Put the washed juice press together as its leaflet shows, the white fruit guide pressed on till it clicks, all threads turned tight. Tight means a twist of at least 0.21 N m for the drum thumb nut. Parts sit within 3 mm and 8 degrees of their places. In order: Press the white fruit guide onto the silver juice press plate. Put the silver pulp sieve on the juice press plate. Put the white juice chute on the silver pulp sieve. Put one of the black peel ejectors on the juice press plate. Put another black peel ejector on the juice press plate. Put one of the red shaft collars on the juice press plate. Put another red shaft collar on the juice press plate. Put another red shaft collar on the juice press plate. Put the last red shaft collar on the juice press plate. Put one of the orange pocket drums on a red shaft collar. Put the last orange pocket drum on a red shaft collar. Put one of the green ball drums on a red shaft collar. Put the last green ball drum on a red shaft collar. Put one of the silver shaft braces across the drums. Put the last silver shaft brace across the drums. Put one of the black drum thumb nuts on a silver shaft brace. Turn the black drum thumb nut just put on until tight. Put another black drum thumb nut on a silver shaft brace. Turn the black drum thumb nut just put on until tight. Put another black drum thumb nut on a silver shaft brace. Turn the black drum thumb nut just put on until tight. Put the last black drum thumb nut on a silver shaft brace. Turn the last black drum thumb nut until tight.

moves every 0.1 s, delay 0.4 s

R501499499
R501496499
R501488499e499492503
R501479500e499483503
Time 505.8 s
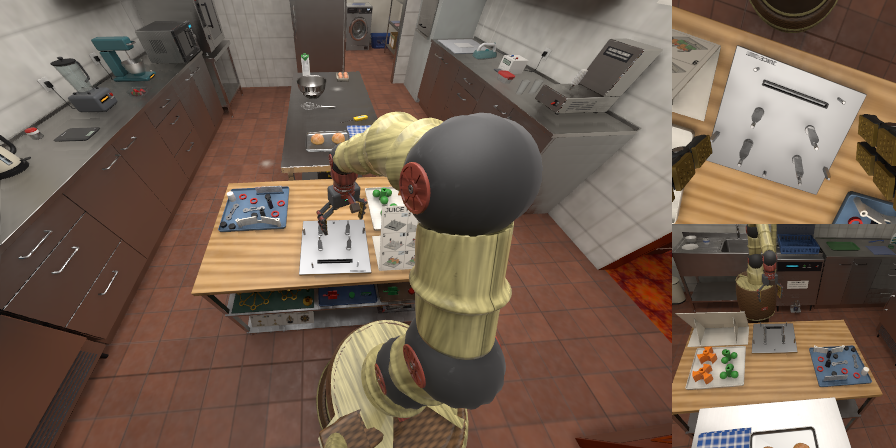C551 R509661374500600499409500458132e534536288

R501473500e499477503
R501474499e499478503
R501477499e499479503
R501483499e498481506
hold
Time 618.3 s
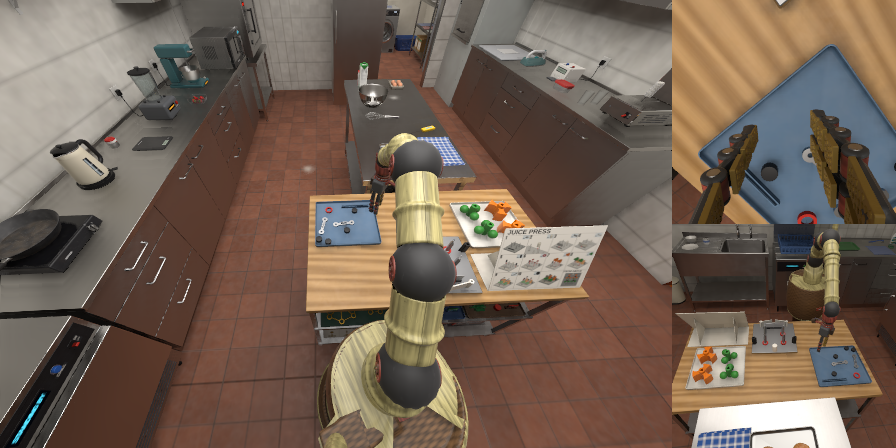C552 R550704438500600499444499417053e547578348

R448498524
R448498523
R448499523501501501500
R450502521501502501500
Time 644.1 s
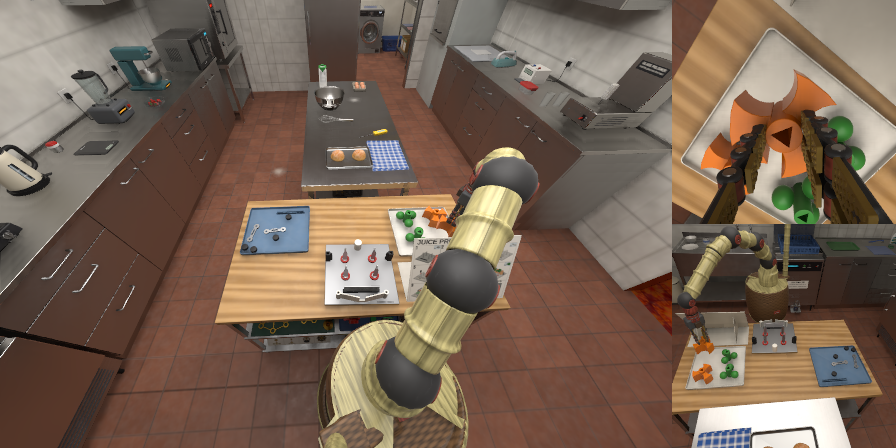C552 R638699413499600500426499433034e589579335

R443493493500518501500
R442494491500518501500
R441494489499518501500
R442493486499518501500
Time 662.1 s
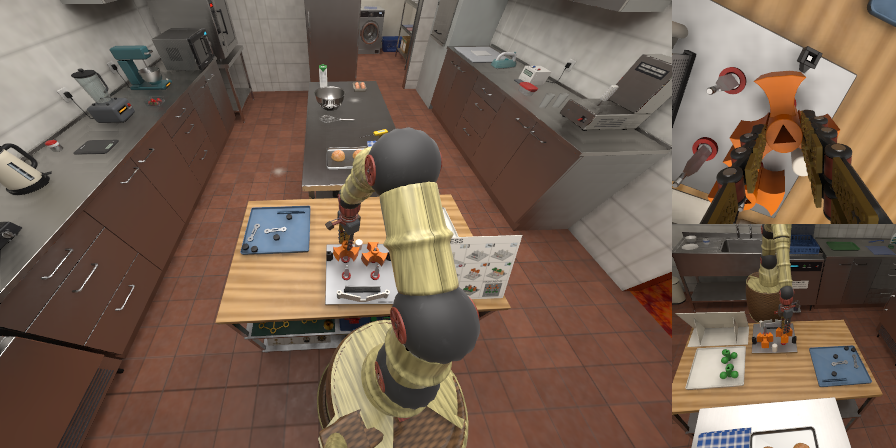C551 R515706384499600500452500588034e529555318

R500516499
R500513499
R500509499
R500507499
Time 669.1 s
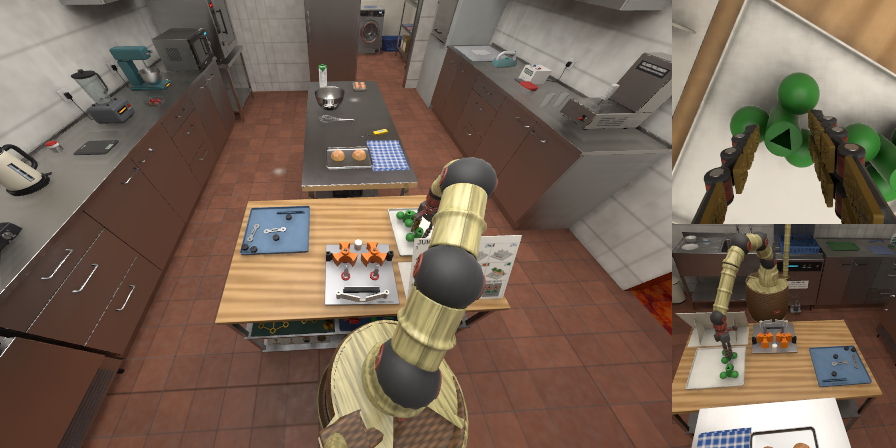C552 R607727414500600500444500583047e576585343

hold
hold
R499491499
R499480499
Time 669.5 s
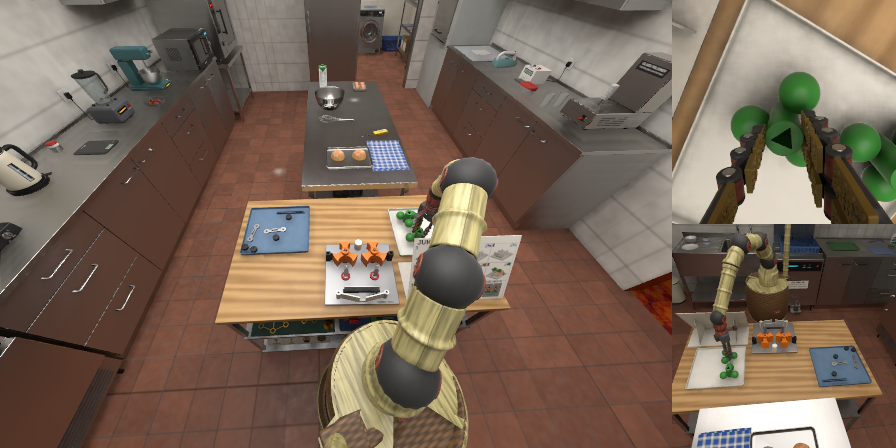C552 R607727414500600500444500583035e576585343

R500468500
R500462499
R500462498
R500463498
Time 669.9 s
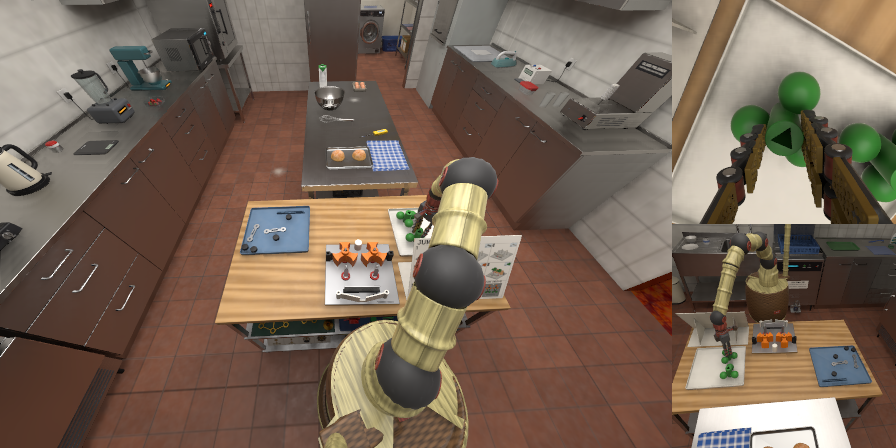C552 R606726414500600499444500583034e576585343

R500464498
R500463499
R494464499500499500500
R483466498500498500500
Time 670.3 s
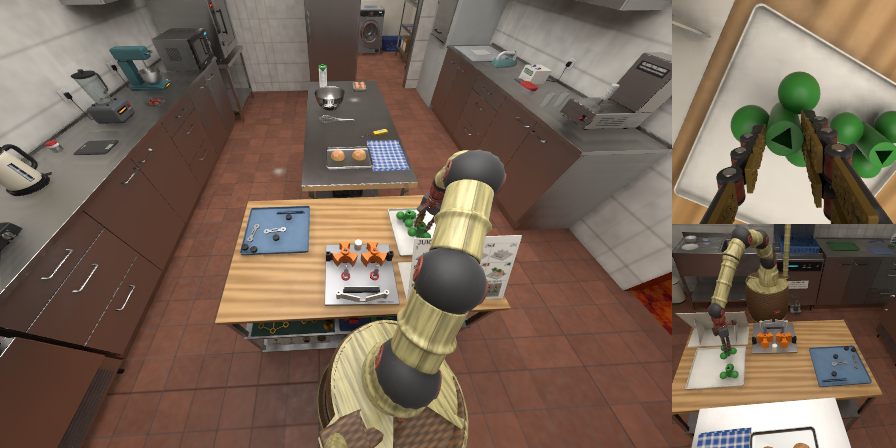C552 R607713414500600500444500583034e574577338

R469473498500496500500
R458480498500495500500
R449487498500494500500
R444491497500494500500
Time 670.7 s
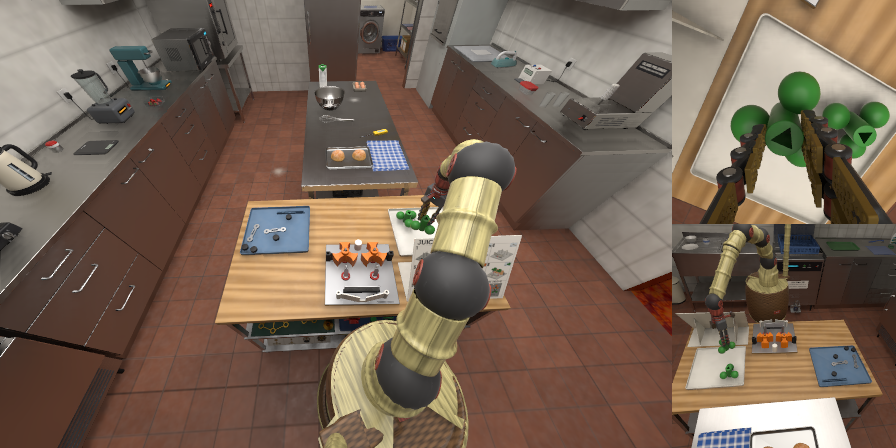C552 R606700414500600500444500583034e572570334

R442493496500493501500
R441494495500493501500
R443494489500492501500
R445495478499492501500
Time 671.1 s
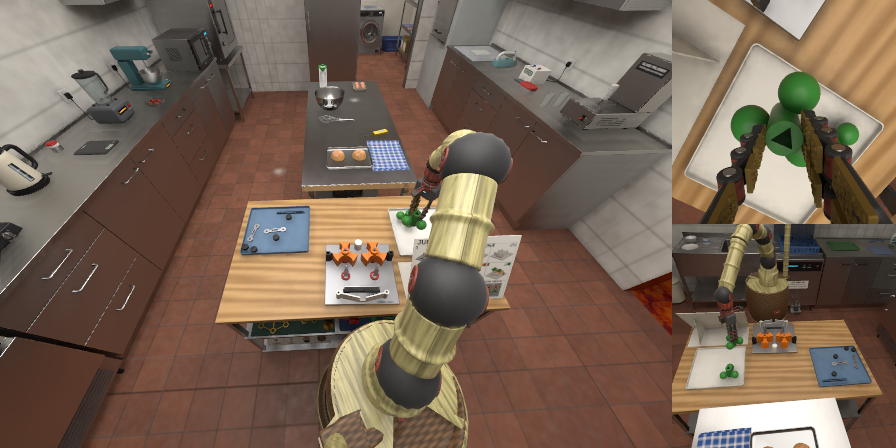C551 R591692414500600500439500579034e563563330

R453494465500491501500
R464494454500491501500
R476494446500492501500
R484495442499493501500
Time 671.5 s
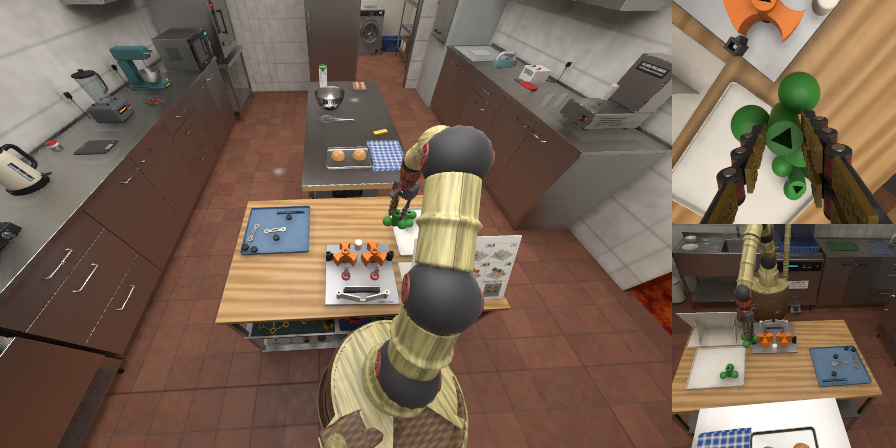C552 R568690412501600500431500573034e553559327

R489496441499493501500
R491497442499493500500
R492500445499494500500
R492504450499494500500
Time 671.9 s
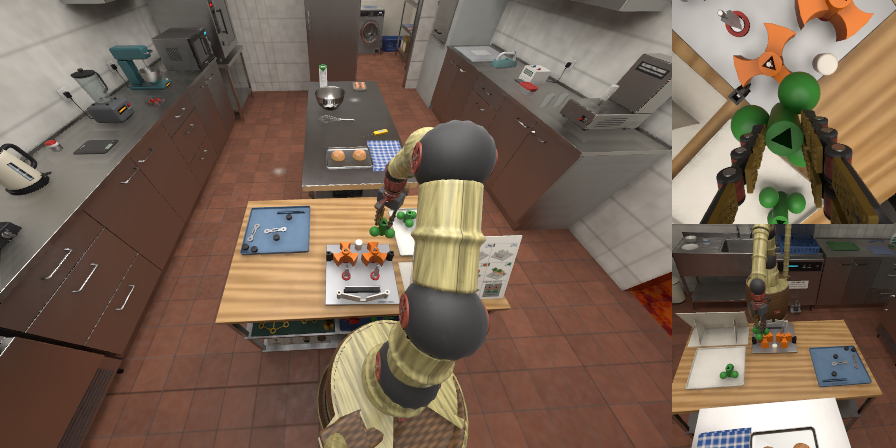C551 R554689396500600501423500564034e546551315

R494509460499495500500
R496512474
R499510488499499500500
R500505496
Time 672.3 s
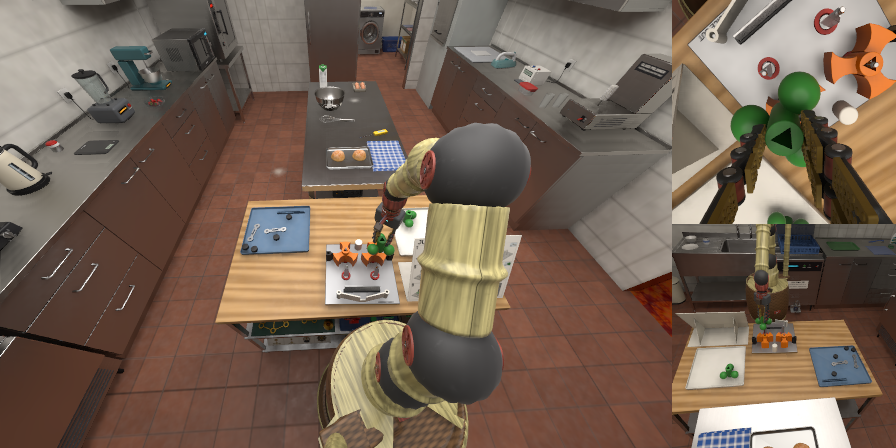C551 R549688374500600501417499556034e544544300

hold
hold
hold
hold
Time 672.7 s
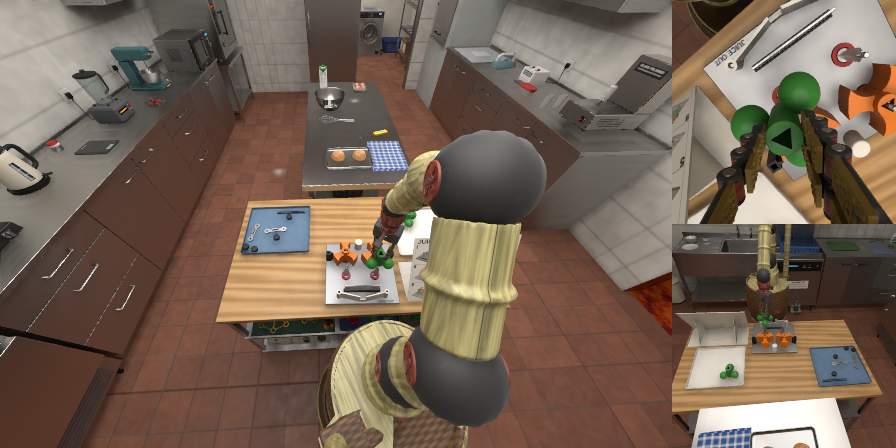C551 R547693363500600500415500553034e543543296

hold
hold
R501498499
hold
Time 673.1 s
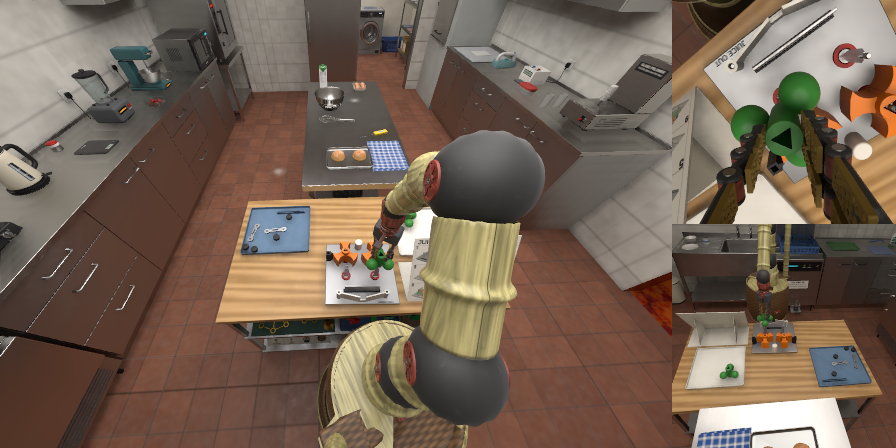C551 R548693362500600500415500552034e543543295

hold
hold
R500504499
R500511500501499500500
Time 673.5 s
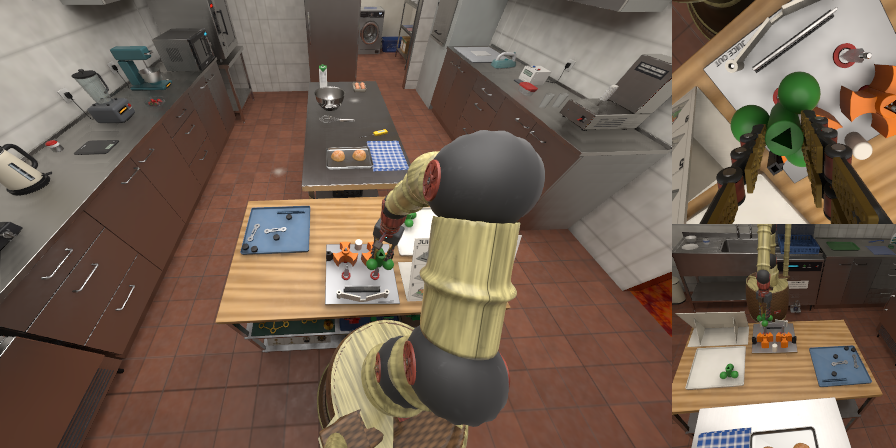C551 R548693362500600500415500552034e543544295

R500516500
R500516500
R500514498
R500512498
R500509499
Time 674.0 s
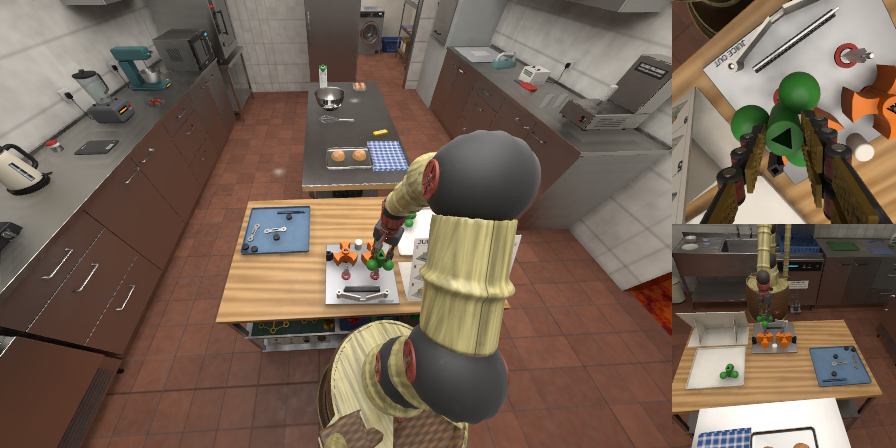C551 R548696363500600500415500552034e543544297

R500509499
R500509499
R500509498
R500505499
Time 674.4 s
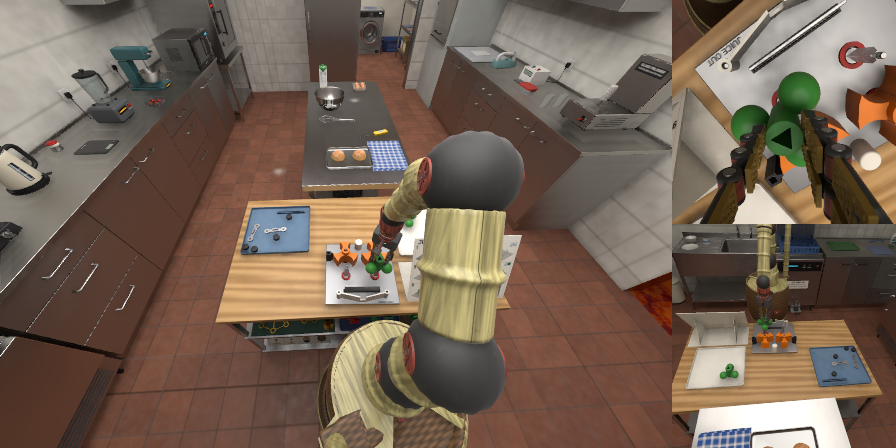C551 R548702362500600500414500552034e544547302

hold
hold
hold
R500506499
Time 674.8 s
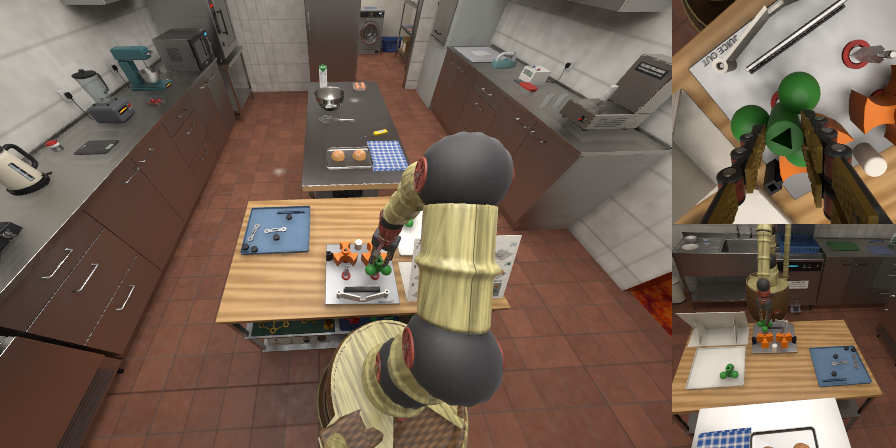C551 R548707362500600500414500552034e544549305

R500514499
R500520499
R500519499
R500516499
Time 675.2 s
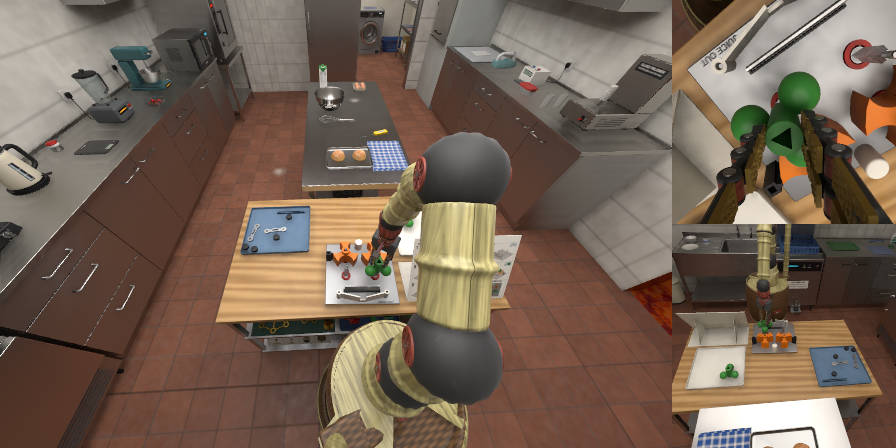C551 R548708362500600500414500552034e544550306

R500512498
R500509498
R499507499
R499503499
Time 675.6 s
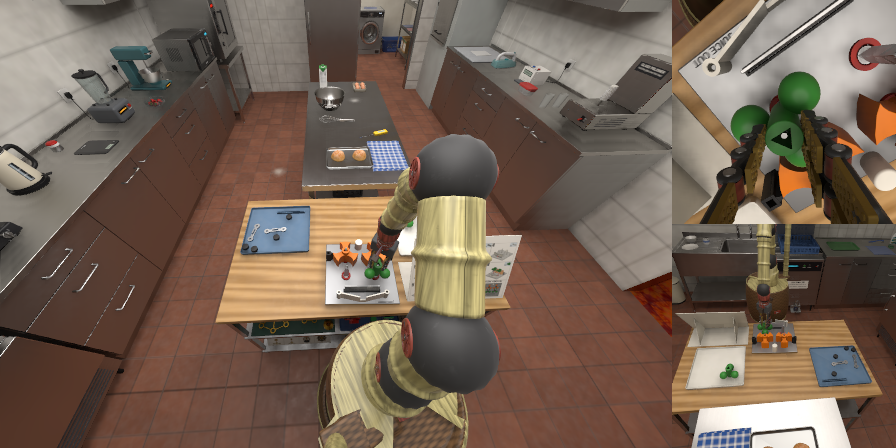C551 R548715362500600500414500552034e544554311

hold
R500500499
hold
hold
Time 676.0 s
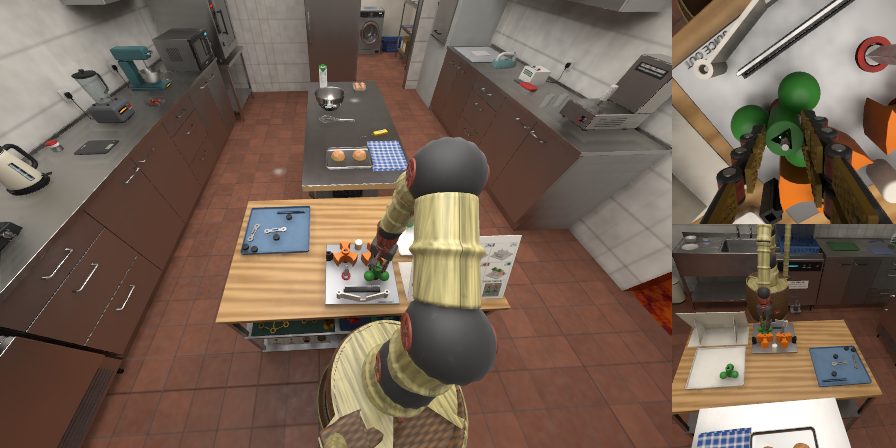C551 R548720362500600500414500552034e545557315

R500501499500500500515
hold
hold
hold
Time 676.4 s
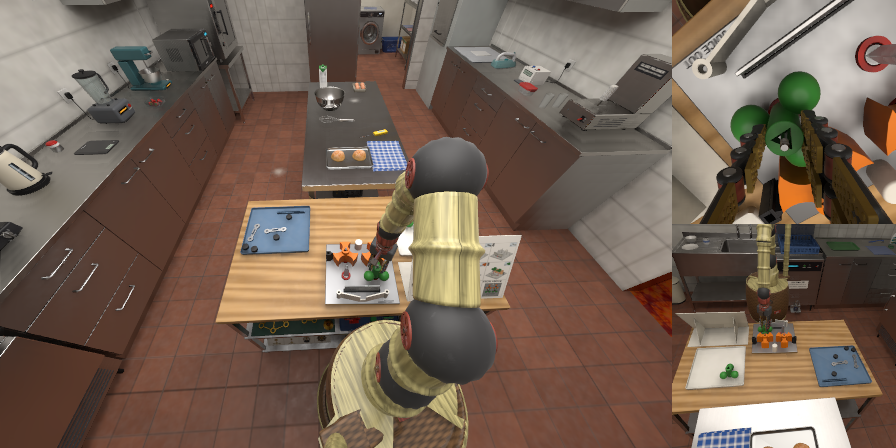C551 R548720363500600500414500552034e545557315

hold
hold
hold
R500498498
R500491498
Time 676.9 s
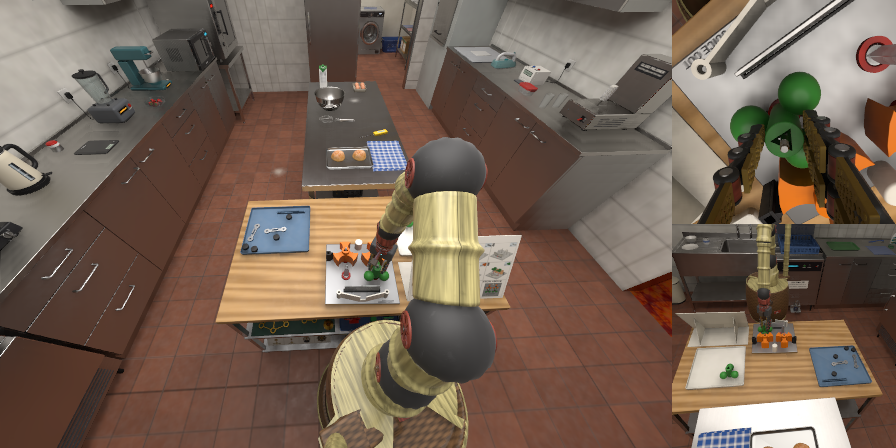C551 R548721362500600500414500552042e545557316

R500479499
R500467502
R501461507
R504464519500501500500
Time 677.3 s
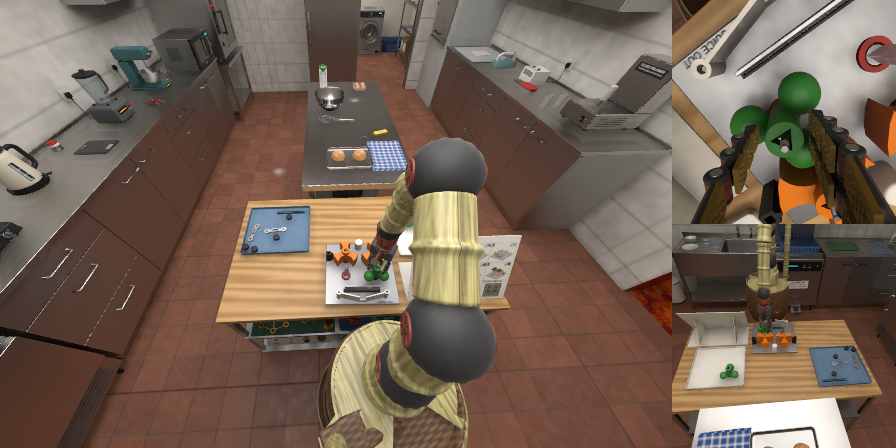C551 R548720362500600500414500552050e545557316

R507474535
R509486547499501500500
R510494553499501500500
R511497554500502500500
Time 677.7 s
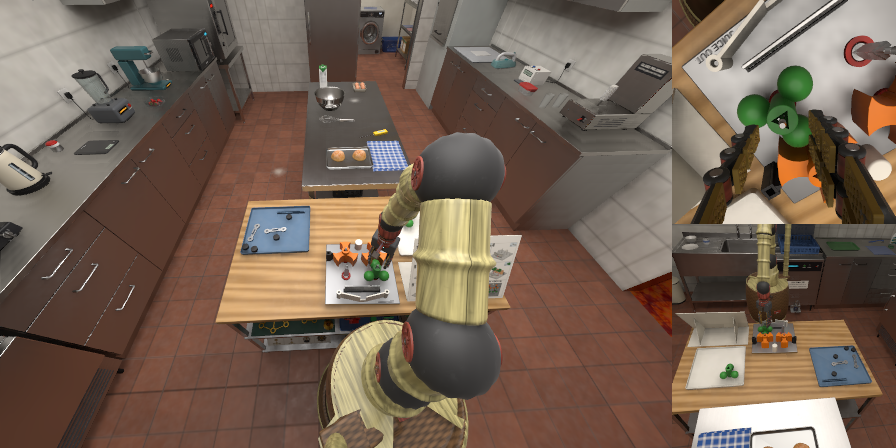C551 R548708365500600501414499552050e544551308

R512498553501502500500
R514497552501502500500
R517497552
R521498550501502499500
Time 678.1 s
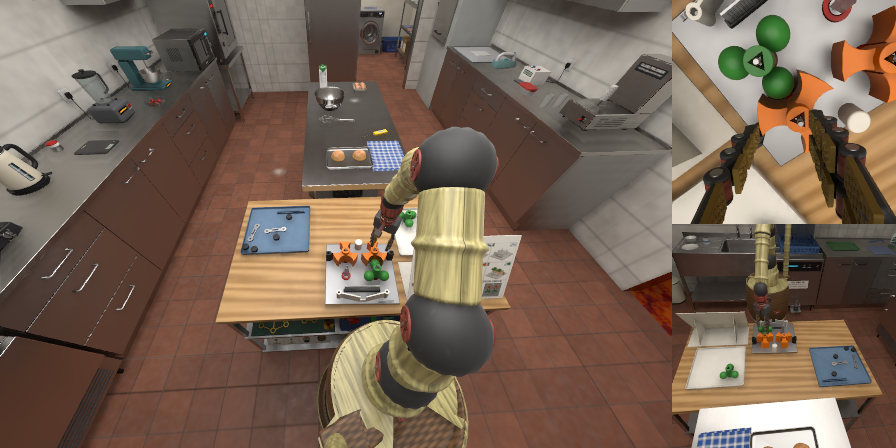C551 R551703383500600499415500553050e545553314

R526499548
R531499545501502500500
R535498541
R540498538501502500500
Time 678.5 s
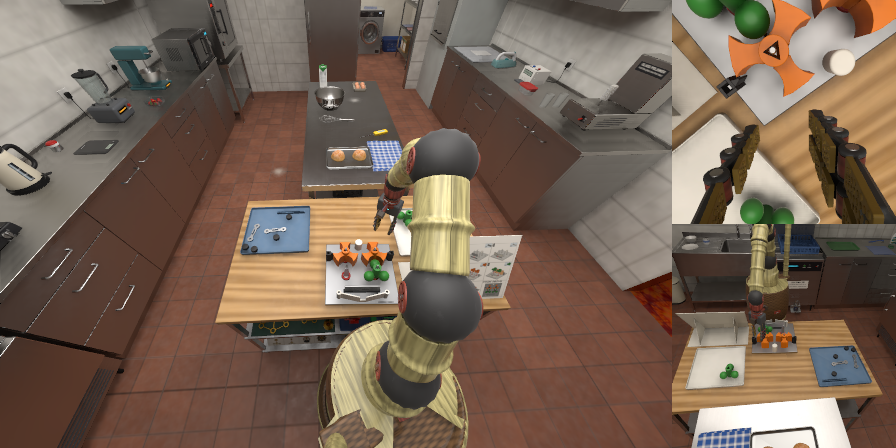C551 R558703405499600499417500555050e549560327

R542498535
R544499532501502499500
R544499531
R542502529502501499500
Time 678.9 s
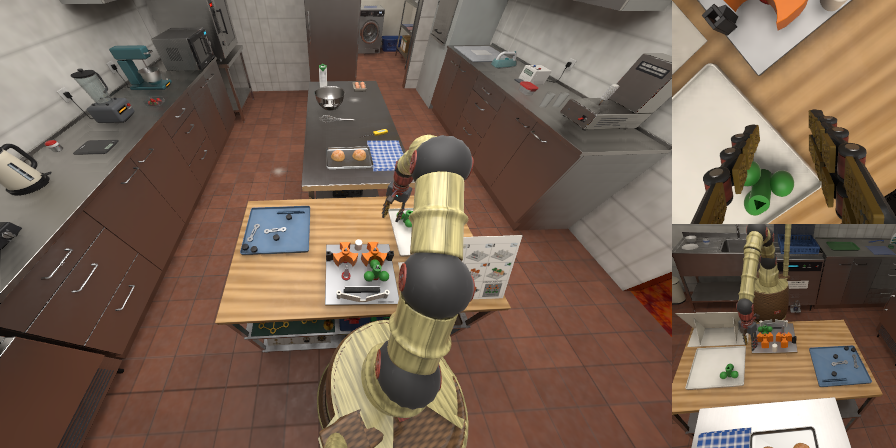C552 R570703423499600499418500557050e555570338

R540506527502501499500
R532514522501501499500
R523522515
R512526508
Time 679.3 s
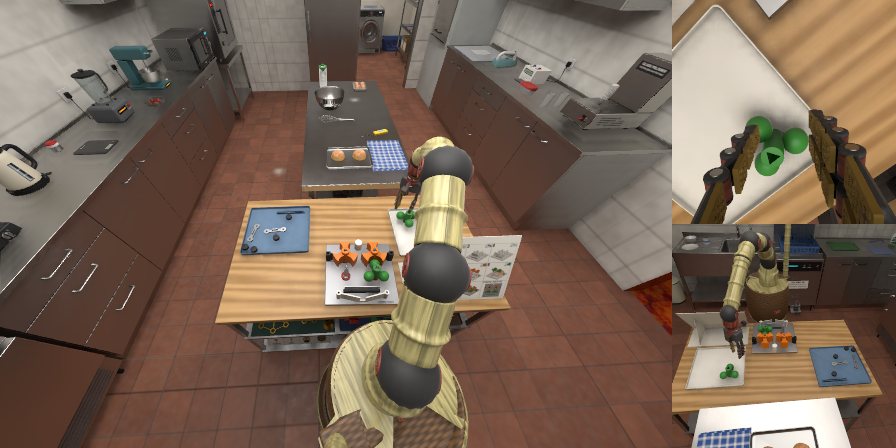C552 R588704436499600499419500559050e563581347

R504522502
R500513499
hold
R499500498
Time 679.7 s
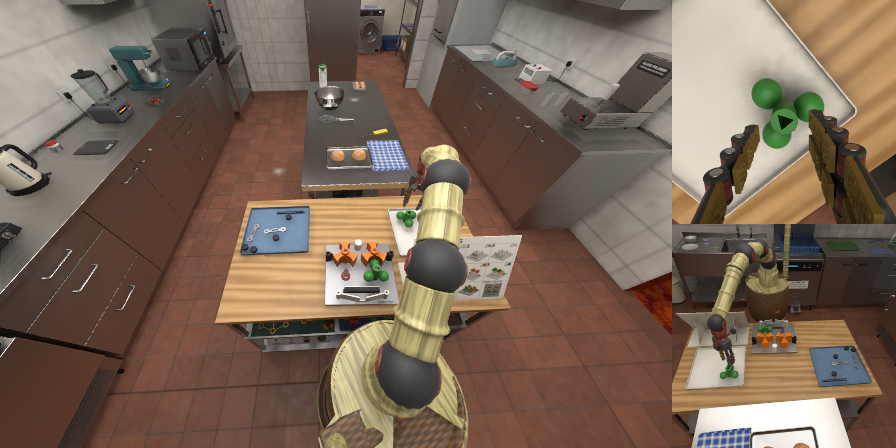C552 R600711445499600499420500560050e570594353

hold
hold
hold
hold
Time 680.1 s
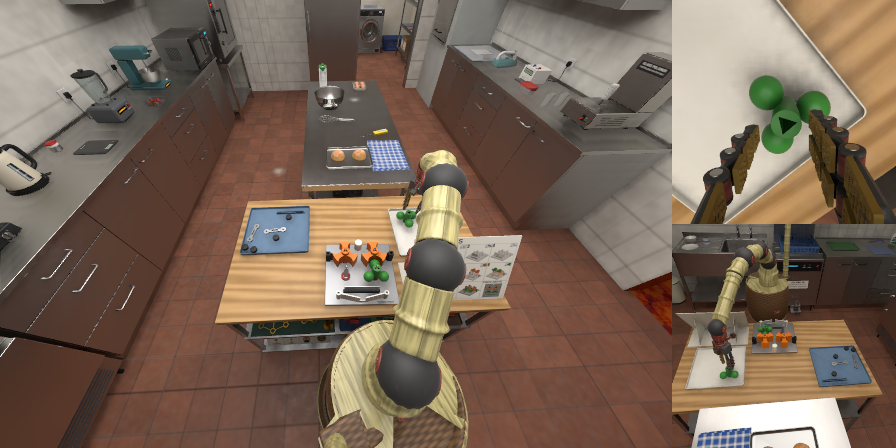C552 R600716445500600500420500560050e572598355

R499497498
hold
hold
hold
R499505500
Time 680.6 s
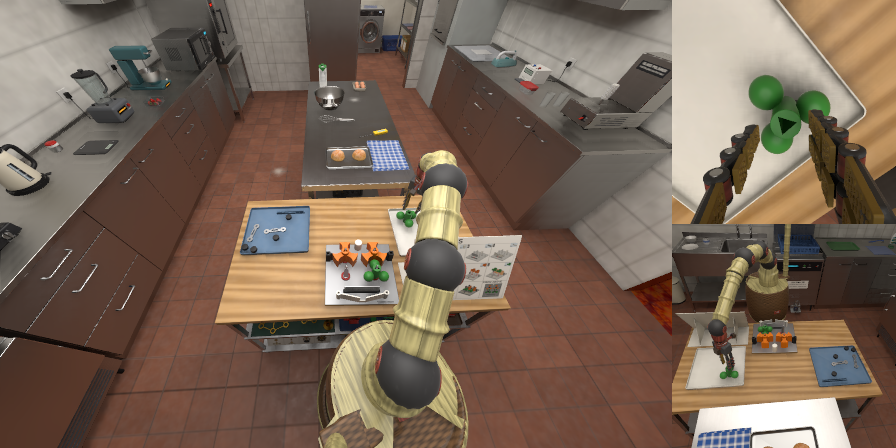C552 R600716445500600500420500560050e571598355

R499511501500499500500
R499517500
R499517499
R499515498
R499511498
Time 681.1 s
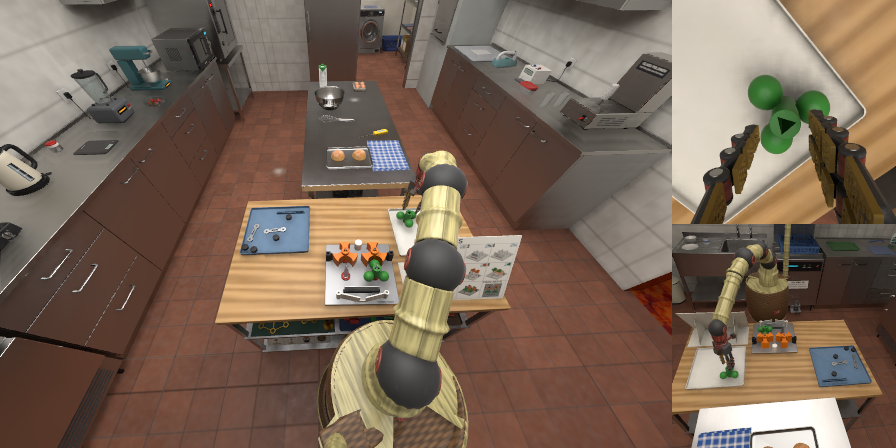C552 R600718446500600500420500560050e571599356

R500506498
R500501499
hold
hold
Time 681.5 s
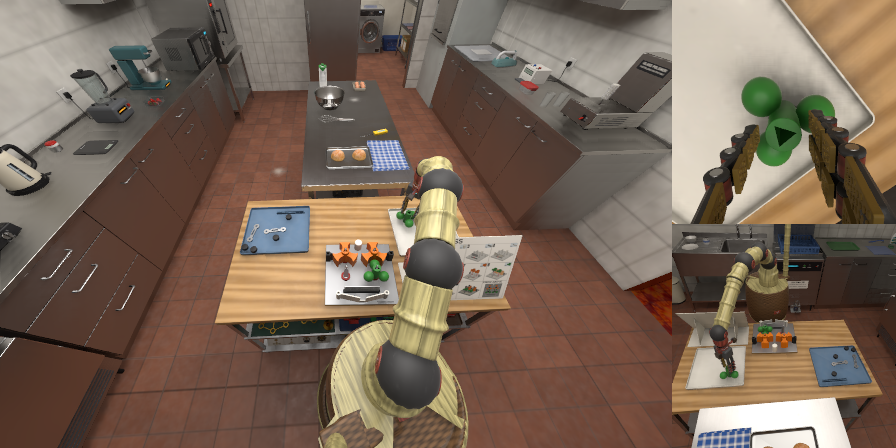C552 R600725446500600499419500559050e572604357

hold
R499498498500500500460
R499498498500500500460
R499498498500500500460
hold
R500497499500500500460
R500497499500500500460
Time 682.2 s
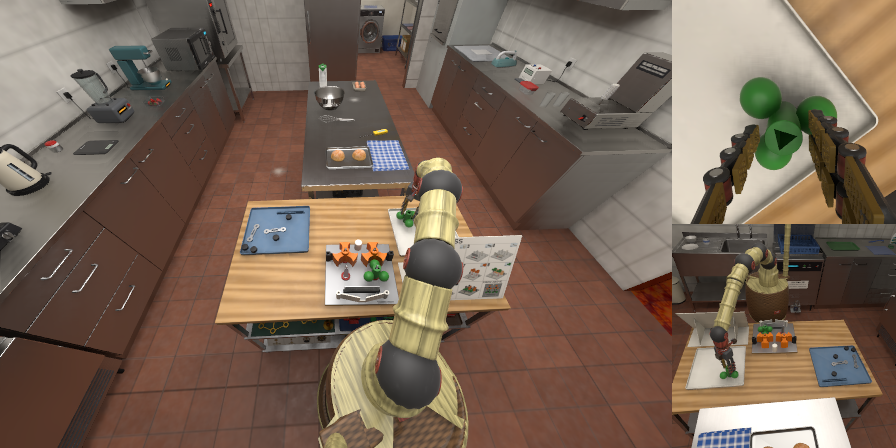C552 R600726446500600500419500559050e572605358

hold
hold
hold
hold
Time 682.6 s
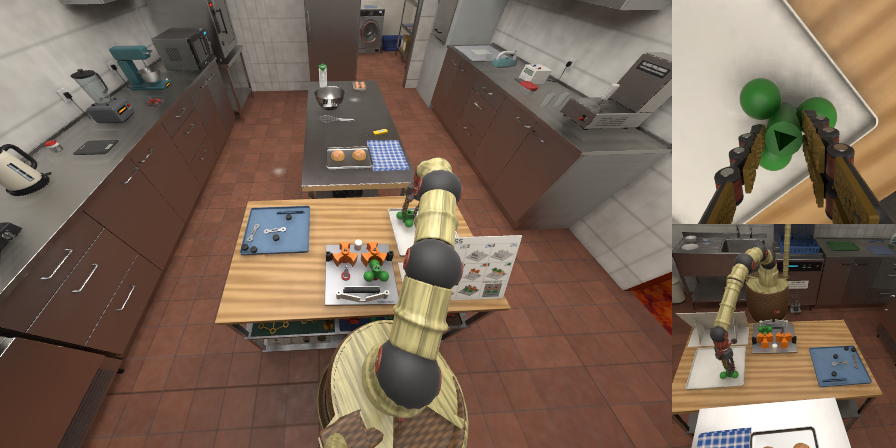C552 R600726446500600499419500559035e572605358

R499491498
R499481498
R499470499
R500464498
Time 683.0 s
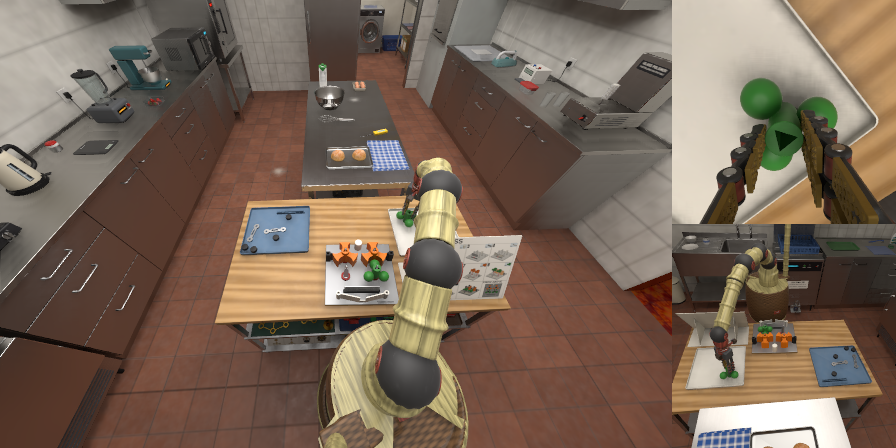C552 R600726446500600499419500559034e572605358

R500464498
R500465498
R499465499
R499464499
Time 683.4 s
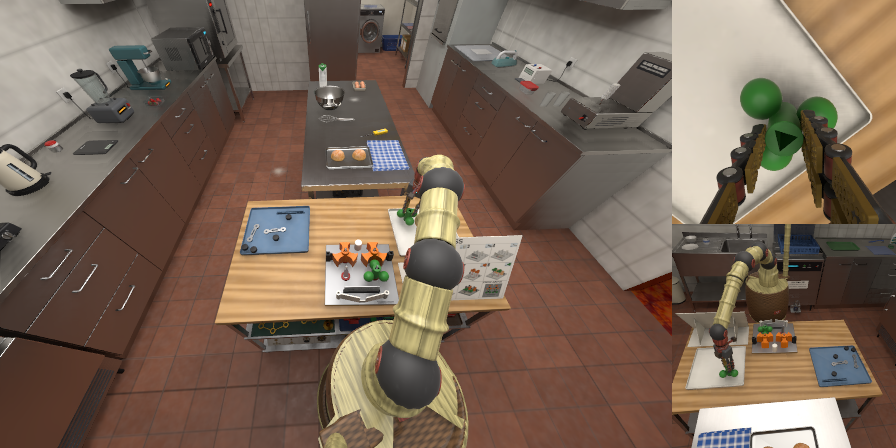C552 R600721445500600500419500559034e571601356

R498464497
R495465494500499500500
R488470487500496500500
R479475478500493500500
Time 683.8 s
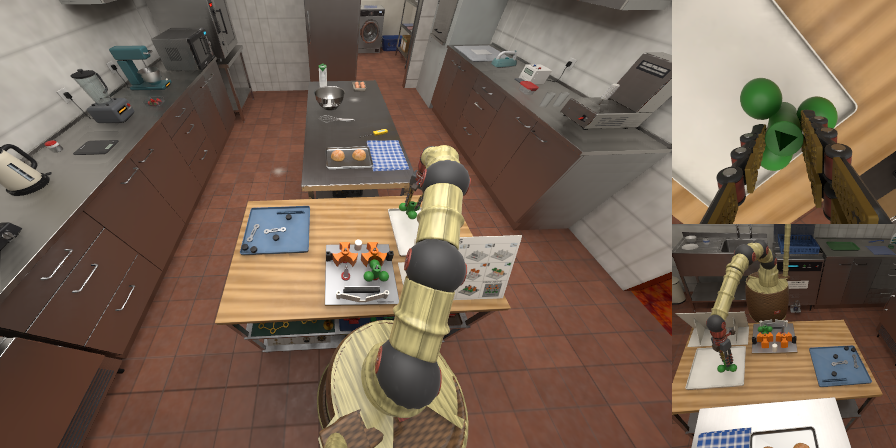C552 R600708446500600499419500559034e571594354

R470483469500490500500
R465487465500489500500
R462492462499488500500
R461494461499487501500
